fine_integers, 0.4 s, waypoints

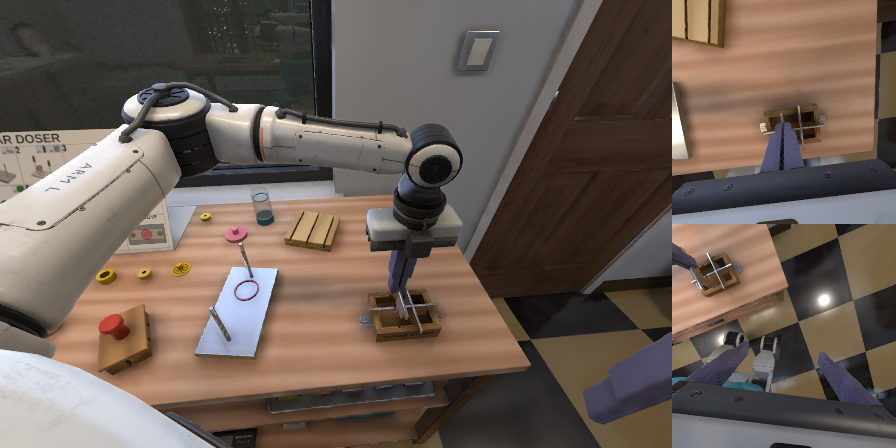R 304 -215 232, 0 0 -100, 0 -100 0, 128. L 462 54 94, 0 1 -100, 50 -87 -1, 3. Base. Head 24 41. Camera 147 34 498, 69 31 -66, 41 -91 0
30439,-21490,23220,-31405,5,-7,12800,46161,5386,9401,-30298,-8039,-105,274,0,0,0,4260,7149

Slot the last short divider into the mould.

30445,-21459,23217,-31403,4,-6,12800,46058,5225,8164,-30332,-8029,-52,0,-24,0,1,4257,7149
